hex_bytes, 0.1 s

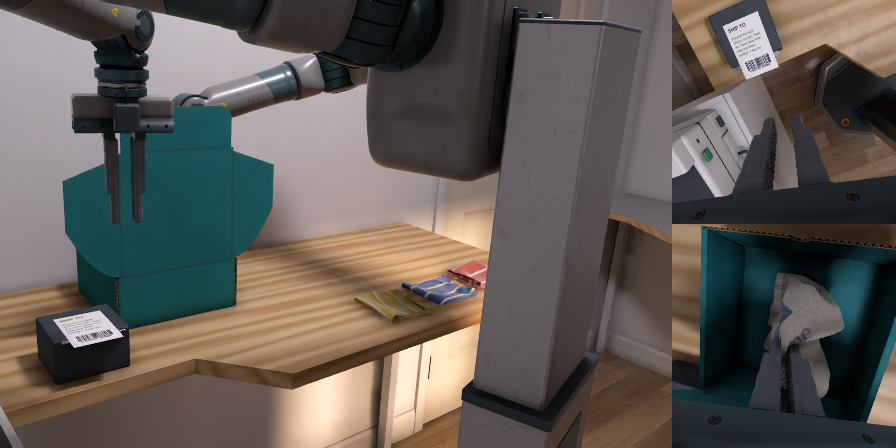R -335 406 1273, -20 97 -16, 76 26 59, 6. L -284 256 890, 0 100 0, 91 0 42, 18. Base. Camera 547, 2 27 96, 100 -6 0

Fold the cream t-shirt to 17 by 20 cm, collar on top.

8007627E28178087FDF7E800800800800800800DB9800800800
